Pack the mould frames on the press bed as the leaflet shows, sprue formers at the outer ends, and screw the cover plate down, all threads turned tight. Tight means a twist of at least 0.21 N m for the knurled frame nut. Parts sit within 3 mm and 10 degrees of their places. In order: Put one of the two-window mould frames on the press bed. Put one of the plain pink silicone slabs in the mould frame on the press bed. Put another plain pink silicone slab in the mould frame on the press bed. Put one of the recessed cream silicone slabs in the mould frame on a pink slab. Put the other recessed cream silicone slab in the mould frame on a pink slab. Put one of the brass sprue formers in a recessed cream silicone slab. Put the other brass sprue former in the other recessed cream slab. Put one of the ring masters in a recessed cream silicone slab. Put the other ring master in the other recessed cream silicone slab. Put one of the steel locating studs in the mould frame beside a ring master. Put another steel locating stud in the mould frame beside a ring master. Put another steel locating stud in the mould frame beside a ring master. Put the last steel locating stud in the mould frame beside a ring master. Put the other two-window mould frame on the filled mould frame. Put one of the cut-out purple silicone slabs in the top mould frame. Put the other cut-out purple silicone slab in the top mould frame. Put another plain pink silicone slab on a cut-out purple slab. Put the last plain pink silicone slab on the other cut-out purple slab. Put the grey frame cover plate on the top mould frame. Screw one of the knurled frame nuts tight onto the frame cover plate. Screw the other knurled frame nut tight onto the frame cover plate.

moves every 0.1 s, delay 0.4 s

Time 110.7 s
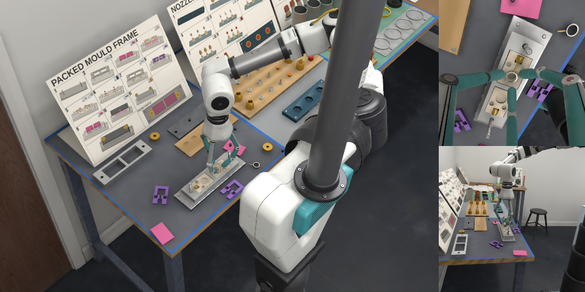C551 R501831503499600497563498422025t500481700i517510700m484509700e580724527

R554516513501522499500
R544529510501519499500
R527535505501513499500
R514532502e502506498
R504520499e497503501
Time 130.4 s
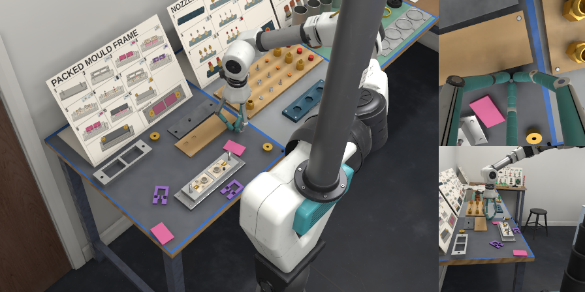C551 R515841548500600500600500502005t500490699i507504700m491505700e588723525

R500497499
R500495499i495497498m506497498
R500493499
R500490498
R499480495501501500500
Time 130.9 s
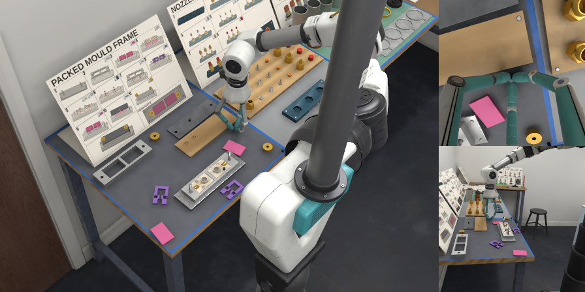C551 R515841548500600500600500502004t500491699i506504699m492504700e588723525

R497470490501502500500
R492465477500505502500
R487467463500508503500
R483477451500511503500e505491500
R480486445500511503500
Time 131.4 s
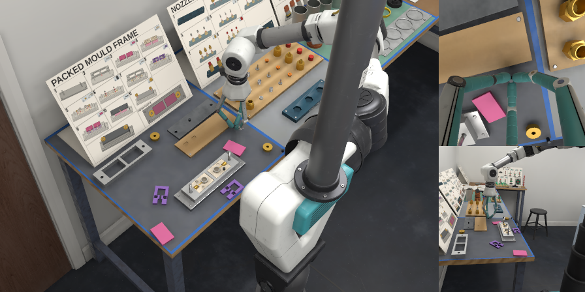C551 R514837548499600500600501502004t500491699i506504699m492505700e590722525

R479494442500511504500
R478498441500511504500
R479499441500512504500
R479499441500512504500m505496497
R478499441500511504500e478507503
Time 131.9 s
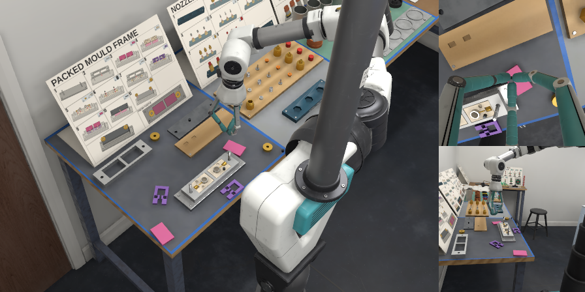C551 R508827531495600501599505489004t500491699i506504699m492505700e593717525

R478499441501511504500e473508503
R479503442501511504500e469512502
R481508446501511504500e468516500
R485514458501508503500
R490517471
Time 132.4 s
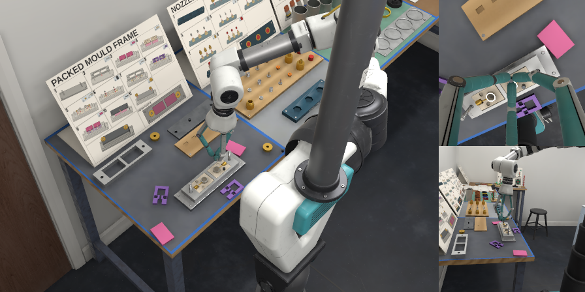C551 R498827506489599503595511472004t500491699i506504699m492504699e586720526

R495513484500502501500
R498507493
hold
hold
hold
